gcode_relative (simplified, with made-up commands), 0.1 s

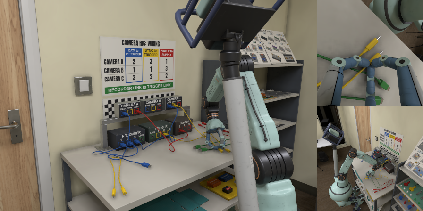R 284 -144 858, -49 25 -83, 3 96 27, 6, tips 0 -11 133, 10 6 132, -9 6 134. Base. Camera -403 773 1296, 77 -61 -20, -62 -79 0

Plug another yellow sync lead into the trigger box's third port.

G91 G1 X0.0 Y0.0 Z0.0 A0.0 B0.0 C0.0 S0.0
M100 (thumb) 0.0 1.9 -2.1
M100 (index) -2.8 -1.0 -2.1
M100 (middle) 2.5 -2.2 -2.4
